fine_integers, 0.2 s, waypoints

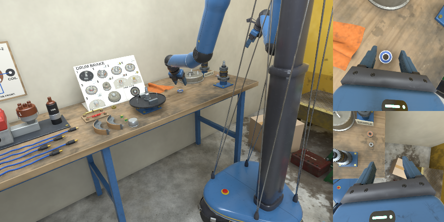R 398 -442 275, 55 -16 -82, 16 -94 29, 75. L 571 71 70, 25 -51 -82, -90 -44 0, 63. Base. Camera -609 999 569, 75 -50 -43, -59 -81 -8
39785,-44245,27503,27679,3463,8136,7505,57102,7119,7013,23167,-14379,7249,6260,0,0,0

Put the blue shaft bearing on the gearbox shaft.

39769,-44282,27490,27679,3460,8139,7505,57306,7571,6800,23272,-14271,7347,6260,8,13,1
